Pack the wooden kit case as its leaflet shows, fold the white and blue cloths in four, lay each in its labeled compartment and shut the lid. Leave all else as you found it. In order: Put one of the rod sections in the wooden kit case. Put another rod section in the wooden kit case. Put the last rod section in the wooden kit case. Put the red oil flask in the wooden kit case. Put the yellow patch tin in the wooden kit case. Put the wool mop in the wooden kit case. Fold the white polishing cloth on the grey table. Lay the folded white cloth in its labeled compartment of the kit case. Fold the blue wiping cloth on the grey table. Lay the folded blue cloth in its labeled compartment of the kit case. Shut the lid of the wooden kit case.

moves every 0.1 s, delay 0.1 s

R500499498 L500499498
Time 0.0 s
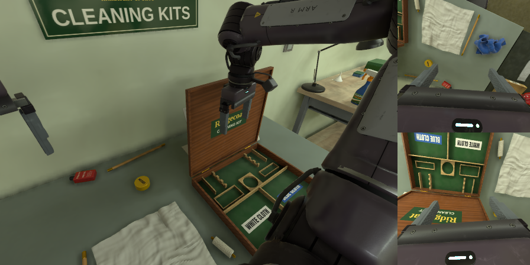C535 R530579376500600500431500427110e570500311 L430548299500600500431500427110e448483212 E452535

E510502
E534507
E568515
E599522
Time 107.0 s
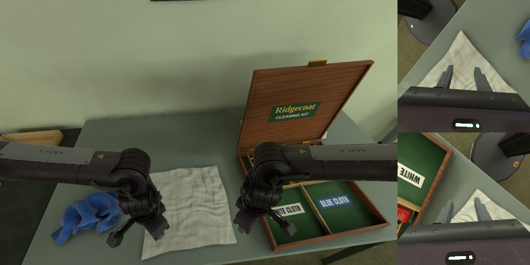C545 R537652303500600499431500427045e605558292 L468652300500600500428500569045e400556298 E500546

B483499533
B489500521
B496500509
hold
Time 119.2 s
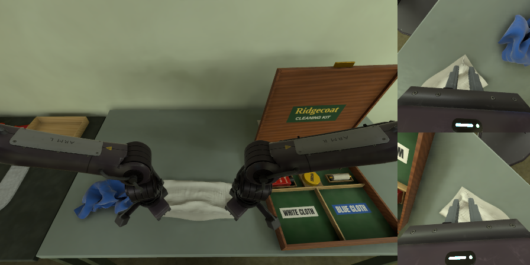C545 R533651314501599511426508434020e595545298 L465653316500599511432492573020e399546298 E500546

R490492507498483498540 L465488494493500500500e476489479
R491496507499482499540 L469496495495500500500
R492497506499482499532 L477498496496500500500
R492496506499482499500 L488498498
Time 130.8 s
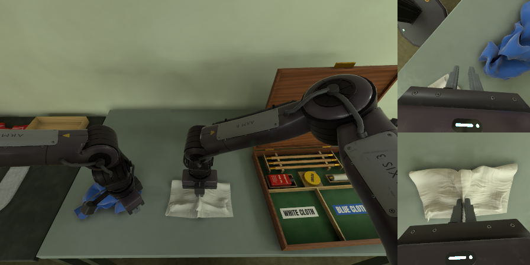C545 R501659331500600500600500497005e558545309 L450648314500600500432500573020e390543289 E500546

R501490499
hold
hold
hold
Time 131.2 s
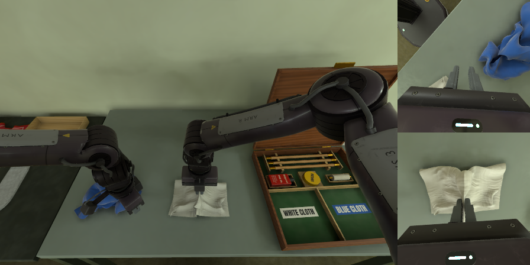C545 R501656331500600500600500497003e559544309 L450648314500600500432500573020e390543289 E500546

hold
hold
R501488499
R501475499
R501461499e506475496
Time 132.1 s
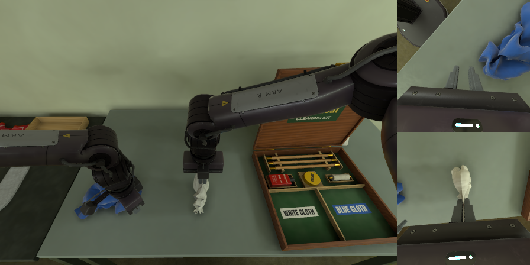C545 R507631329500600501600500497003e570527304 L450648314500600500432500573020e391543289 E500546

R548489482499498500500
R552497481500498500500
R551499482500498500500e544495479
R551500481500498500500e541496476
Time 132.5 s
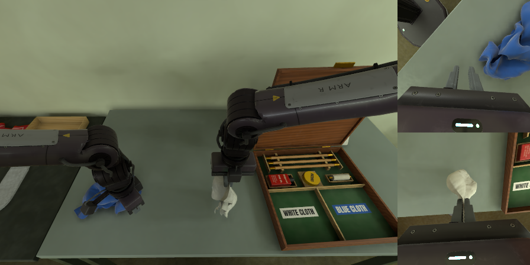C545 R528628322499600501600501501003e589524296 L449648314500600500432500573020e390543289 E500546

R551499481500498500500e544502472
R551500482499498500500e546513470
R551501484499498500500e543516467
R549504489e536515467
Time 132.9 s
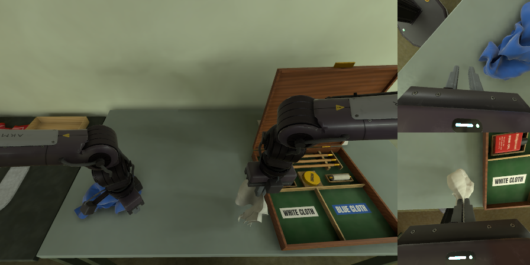C545 R551629314499600500600501504003e610528281 L449648315500600500432500573020e390543289 E500546

R546507494e533522468
R543509498
R540512500500500501500
R534515501500499504500e518522473
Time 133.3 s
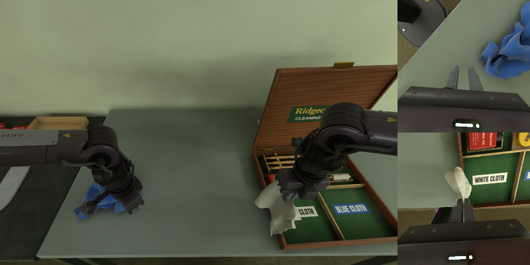C545 R570633313498600500600502504003e622537267 L449648315500600500432500573020e390543289 E500546

R530518501500500506500e516526474
R526520501500500508500e514524474
R523521501500500510500e509518479
R521520501500500511500e506515483
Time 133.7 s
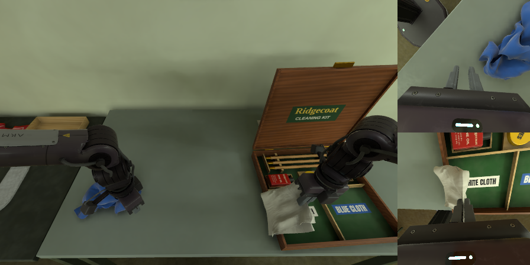C545 R582642313486599499599514504003e627547255 L449648315500600500432500573020e389543289 E500546

R520520501500500511500e504511488
R520521500500500510500e503510492
R521521500500500510500
R521520500500500511500
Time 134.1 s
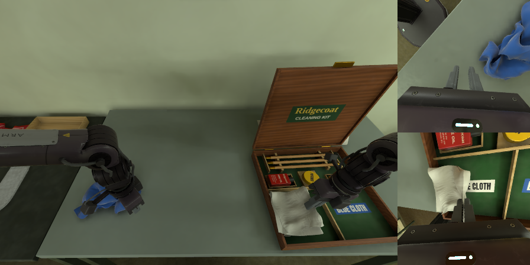C545 R591651314470595498595530504003e629551250 L449648315500600500432500573020e389543289 E500546

R521519501500500511500
R521520501500500510500
R520519500500500509500
R516515500500500508500e495509512
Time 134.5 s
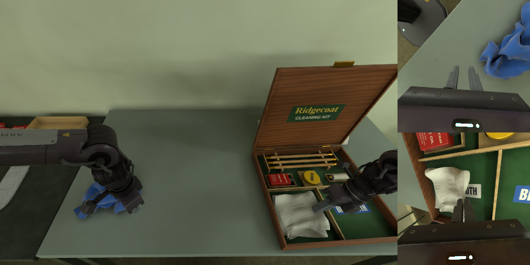C545 R601660314455589498589545504003e628553253 L449647315500600500432500573020e389543289 E500546

R511511500500500506500
R505506499500500503500
hold
hold
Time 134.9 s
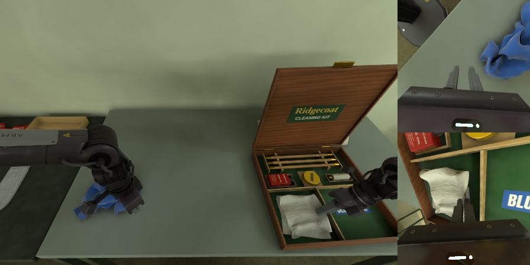C545 R604664314450586498586550504003e627556256 L449648315500600500432500573020e389543289 E500546

hold
R500499499
R500499499
hold
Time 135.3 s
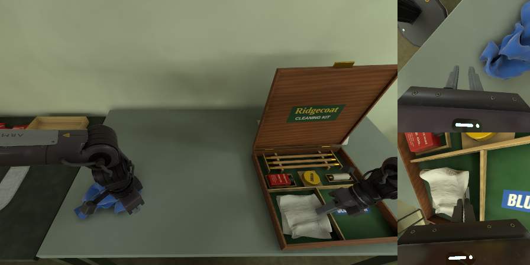C545 R604664314450587498586550504003e627556256 L449648315500600500432500573020e389543289 E500546

hold
R499499499500501500517
hold
hold
hold
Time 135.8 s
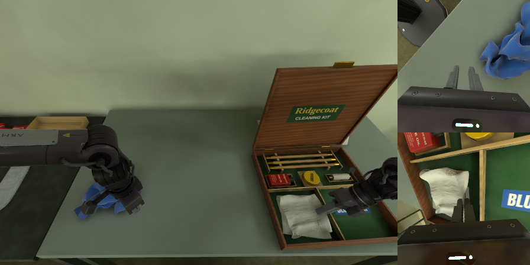C545 R604664314450587498587550503015e627556256 L449648315500600500432500573020e389543289 E500546

hold
hold
R501495499
R504489499
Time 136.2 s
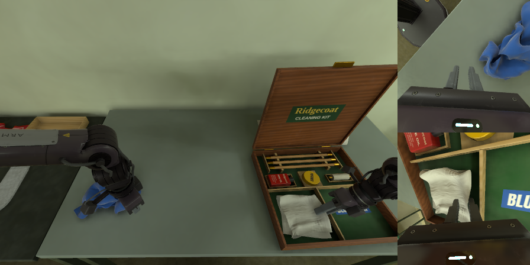C545 R605664314450587498586550503020e627555255 L449648315500600500432500573020e389543289 E500546

R507482500
R510477500
R509473500
R506471499
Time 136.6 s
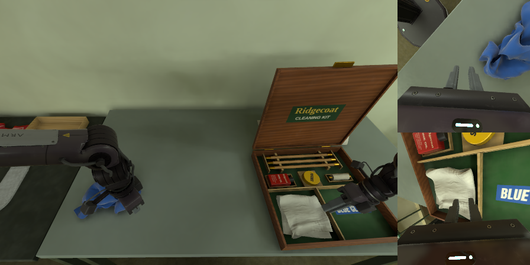C545 R609654315450587498587550504020e628553252 L449648315500600500432500573020e389543289 E500546

R502474499
R500481499
R499488499
hold
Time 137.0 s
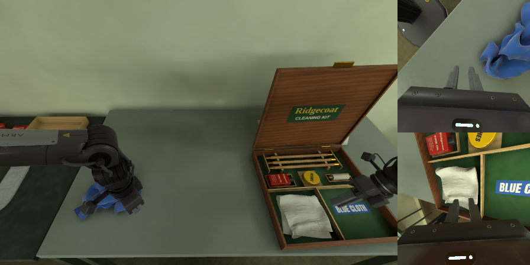C545 R610646315450587498587550504020e629552249 L449648315500600500432500573020e389543289 E500546

hold
hold
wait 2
R497498499
R496498499
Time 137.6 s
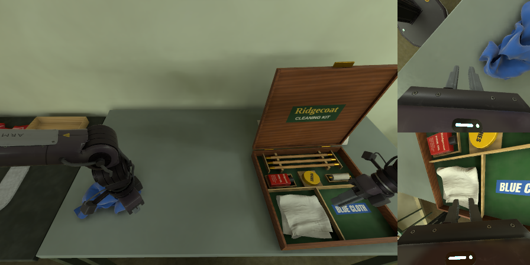C545 R610646315450587498587550503020e629552249 L449648315500600500432500573020e389543289 E500546

hold
hold
hold
B500505500
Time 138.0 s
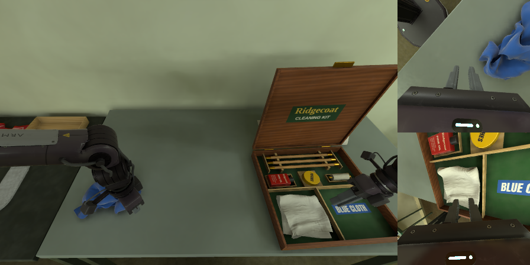C545 R609646315450587498587550503020e629552249 L449648315500600500432500573020e389543289 E500546

B500516500
B500529500
B500540500
B500549501
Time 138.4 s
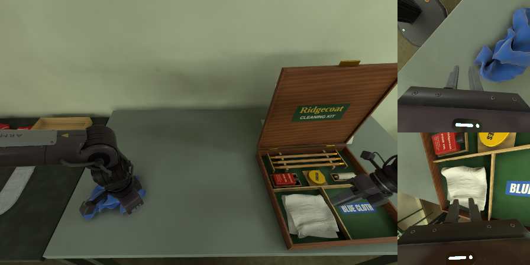C545 R607646315450586498586550503020e627552249 L447648315499600500432500573020e386543289 E500546

R497498499500499500500 B500556501
B500560501
B500561500
B500558500
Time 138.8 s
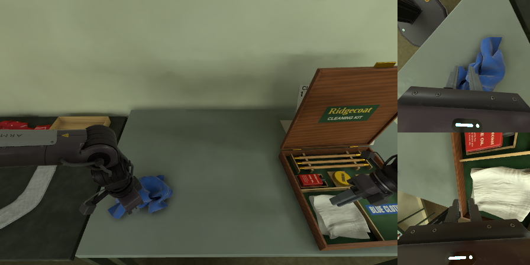C545 R609645315450586497586550504020e629552249 L449648315500600500432500573020e389543289 E500546

B500553501
B499546501
B499537500
B500525500
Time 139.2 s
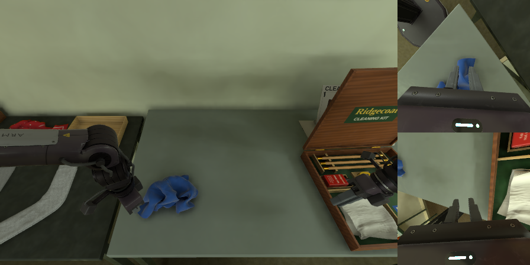C545 R610645315450587497586550504020e630552249 L450648315500600500432500573020e391543289 E500546

B500512501
hold
hold
hold
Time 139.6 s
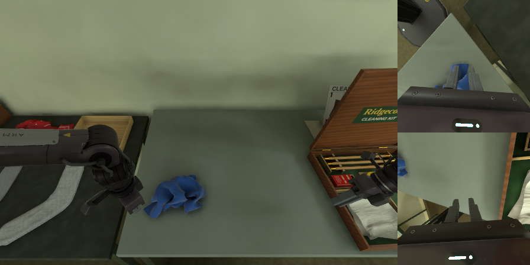C545 R609646315450586497586550504020e629552250 L449648315500600500432500573020e390543289 E500546

hold
hold
hold
hold
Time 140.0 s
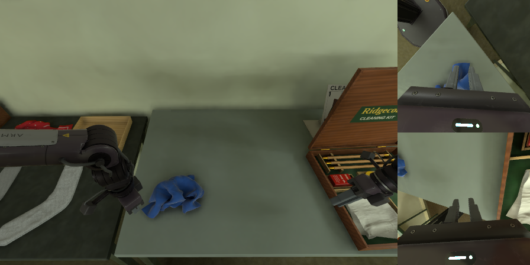C545 R609645315450586497586550504020e629552249 L449648315500600500432500573020e389543289 E500546

hold
hold
R498499499500500500522 L500500499500501500522
R489499502499501498500 L499500500500503500500
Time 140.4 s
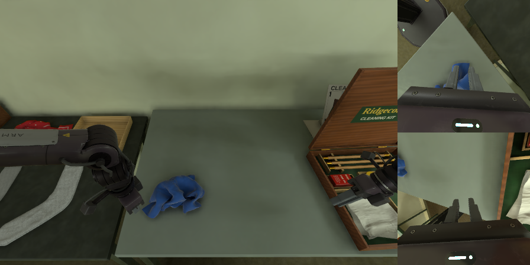C545 R609646315450586497586551504020e629552250 L449648315500600500432500574020e389543289 E500546

R477500506499503497500 L499501501500506500500
R464501511498505496500 L500502503500511500500
R456502513497506494500 L502502504500515500500
R452502515497507493500 L503502504500516500500
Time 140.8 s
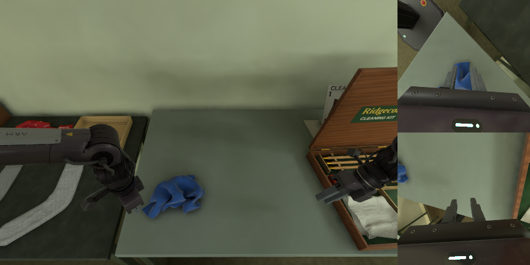C545 R595647320455589498589545497042e628552253 L450649316499600500445500583042e391543291 E500546

R450502515497507493500 L502503504500516500500
R450502515497507493500 L502503504500516499500
R450502515498508493500e487498535 L502502505500516499500
R450501515498508494500 L502502505501516500500
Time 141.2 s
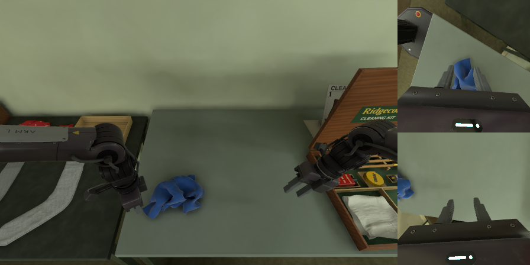C545 R573648327465594498593535484042e624552265 L451650319500600500467500594042e393543292 E500546

R451501515498507494500 L502502504501517500500e504506504
R452502515498507493500 L502503504500517500500
R451502516499508493500 L502503504500516500500
R451502516499508493500 L502502504500514500500
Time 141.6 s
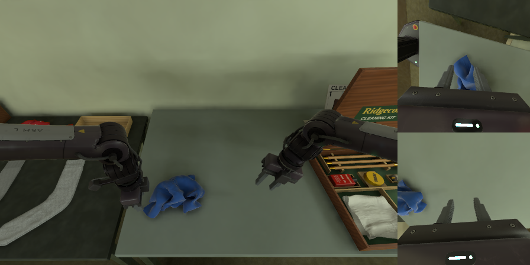C545 R552649335474597499593525473042e614553282 L453651321500600500492500600042e395544294 E500546

R451502514499508493500 L502501503500512500500
R452502515499508494500e455501538 L502501502500509500500
R452501515499508494500 L501500501500506500500
R452501515499508493500 L500500499500503500500
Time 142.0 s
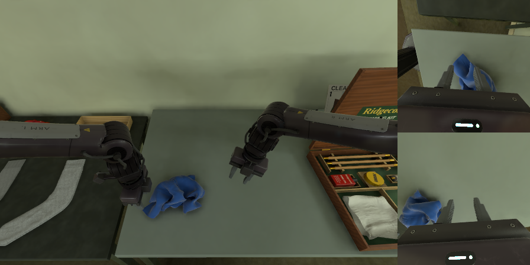C545 R531650342483599499591515461042e595554298 L454652322500600500506500600042e397544295 E500546

R451502515500508493500
R451502515500507494500
R452501515500507494500 L500499499
R456501514501507494500
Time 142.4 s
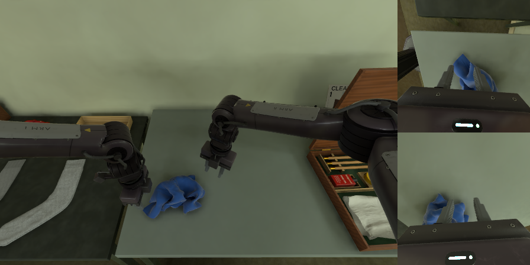C545 R509651350493600499587505451042e570556308 L454652322500600500507500600042e397544295 E500546

R461501512501506495500
R471500508501505496500
R482499505501503497500
R493499502
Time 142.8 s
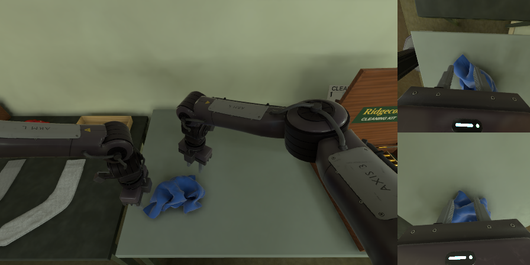C545 R496652354500600500583500444042e550558309 L454652322500600500507500600042e397544295 E500546

hold
hold
hold
hold
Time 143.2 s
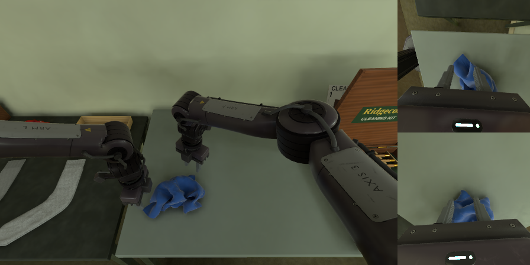C545 R495652355500600500583500444042e548558309 L454652322500600500507500600042e397544295 E500546

hold
R502499498
L500499498
hold
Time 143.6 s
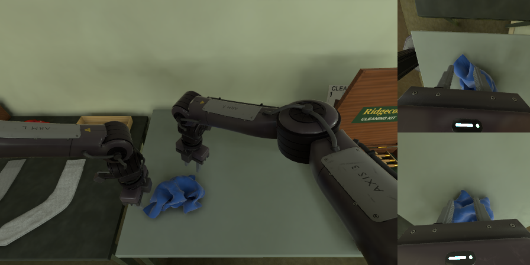C545 R496652354500600500583500444042e549558309 L454652322500600500507500600042e397544295 E500546

hold
hold
R503489498500501501500e502490501 L501508499500499500500
R506478496500502502540e512481501 L501517498501498500500
R517473490499506506540e537483502 L501525497501497500500
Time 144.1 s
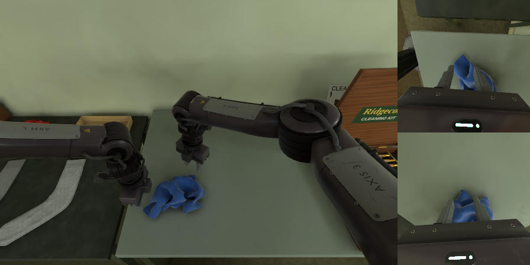C545 R496649354499600500582501443042e552553309 L454655322500600500506500600042e398546295 E500546

R526473483498510510540e558490498 L502529498500497500500
R532476481497513512540e565496493 L503526498500498500500e503524503
R534480480497513513540 L502520499e501522500
R532481479496512513540 L500516498
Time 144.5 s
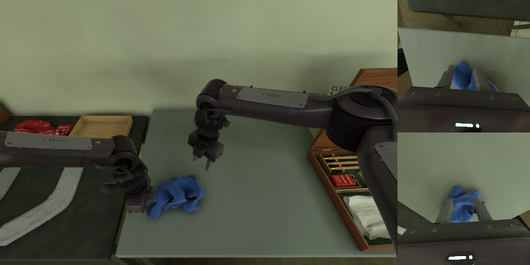C545 R507638348484599499572511431061e580550305 L454666321500600500503500600042e398555296 E500546

R531480479496512513540 L500511499
R532482479495513513528 L500506499
R532481480494512512500 L499503499500500500490
R532481481493511512500 L499503499500500500490
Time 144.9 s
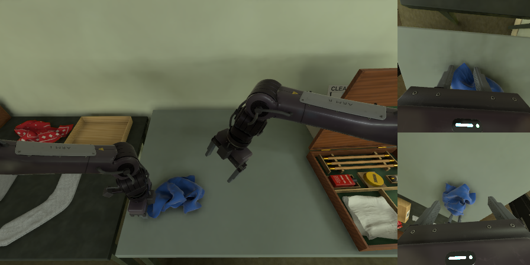C545 R521630339465594499554519418110e605553292 L454671322500600501503499600042e399557297 E500546

R531481482493511513500 L499502499500500500490
R531481481493512513500
R531480481492511512500 L499502498499500501490
R532479481491510512500 L499502497499500501490
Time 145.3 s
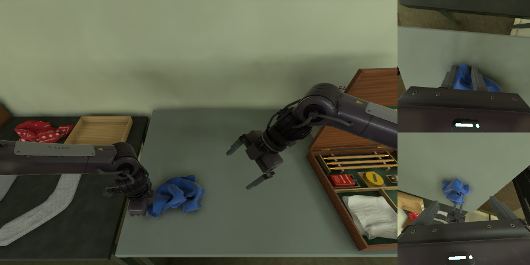C545 R535622331447585498535519408110e620554272 L454670322500600501503499600032e398557297 E500546

R532479481491510512500 L499503498500500500490
R531479480491510512500 L499503498500500500490
R530480480490509512500 L498502497499500500490
R528481482491508512500 L498502497499500500493
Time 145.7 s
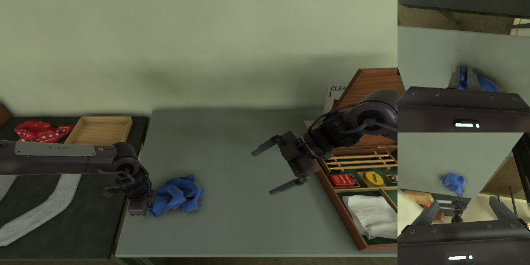C545 R549613322432573497517511402110e628553253 L454670322500600501503499600010e398557297 E500546

R526483485492507510500 L498503498499500500495
R519487488493505507500
R511491492495503505500
R504495496
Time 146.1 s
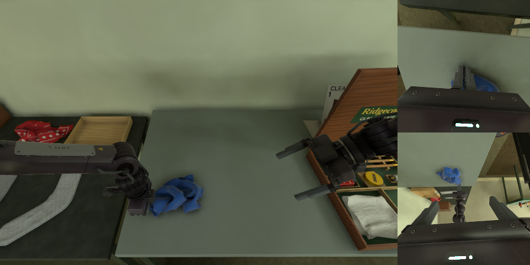C545 R559606316422562496506502400110e630552243 L453671323501600501503499600003e398557298 E500546

hold
hold
R499500500 L499502497500500501500
hold
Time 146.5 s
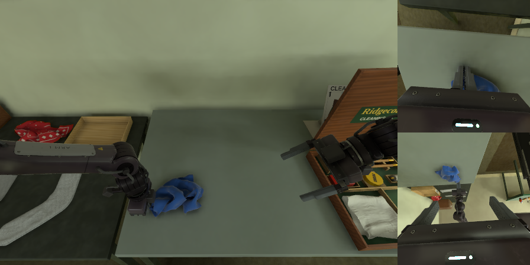C545 R560606316421561496506501400110e630552243 L454671322501600501503499600003e398557297 E500546

hold
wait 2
R498499499
R497499499
hold
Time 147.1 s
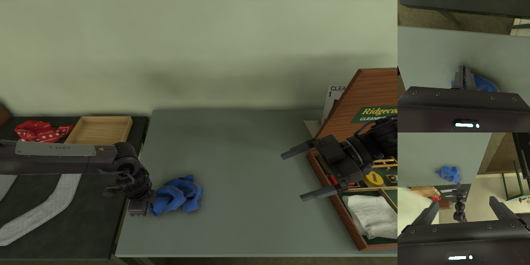C545 R560606316421561496506501400110e630552243 L454670322500600501502499600003e398557297 E500546

hold
hold
L498492498
L499479498
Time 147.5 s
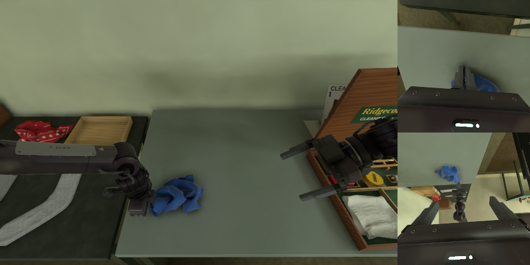C545 R560606316421561496506501400110e630552243 L453669322500600501503499600003e398557297 E500546

L501464499500502500500
Re500500502 L504453498500505500500e495475496
R499499498 L508452497500509500500e500473499
L512456496499513500500
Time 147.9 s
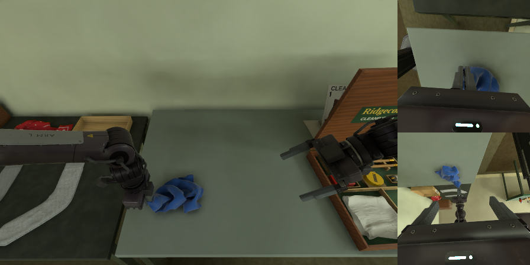C545 R560605316421561496506501400110e630552243 L456651321500600501510499599003e396547295 E500546

L515464497499516500500
L515472497500518500500
L515475497500518500500
L515476497500518500500
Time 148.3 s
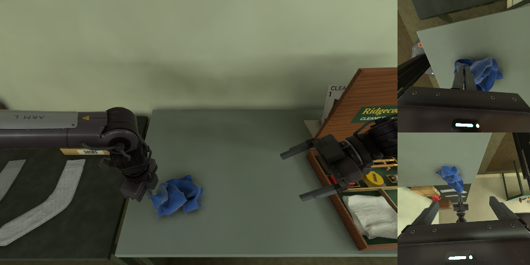C545 R560605316421561496506501400110e630552243 L462637320500600501535499594003e398539296 E500546

L516475496500518500500
L516475496500517500500e514477504
L515475497500517500500e518472503
L515475497500518500500e516477502
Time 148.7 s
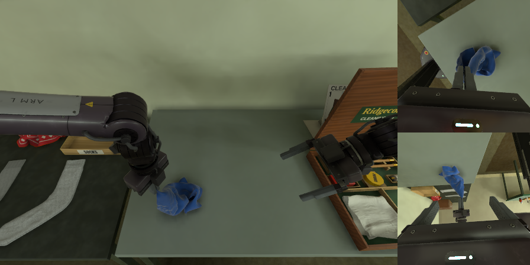C545 R560605316421561496506501400110e630552243 L470626319500600501559499581003e404530298 E500546

L515475496500518500500e513482501
L515475496500517500500e513484501
L515475497500517500500e516477498
L515475497500518500500e517475497
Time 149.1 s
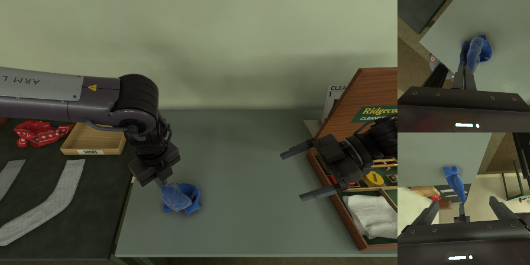C545 R560605316421561496506501400110e630552243 L477615318500600501579500562003e410521297 E500546

L515474497500518500500e515480497
L515475497499517500500e513484498
L515475497499517500500
L515475497500517500500
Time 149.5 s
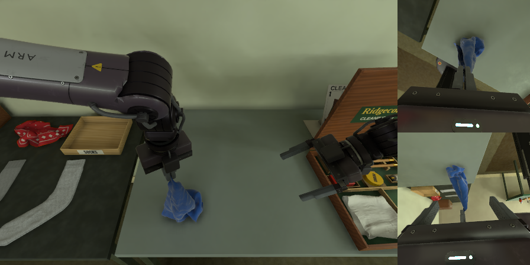C545 R560605316421561496506501400110e630552243 L484604317500600500592500538003e416513296 E500546

L515475496500518500500e516478491
L515475496500518499500e517475488
L515475496500517500500e515481490
L515475496500517500500e515486493
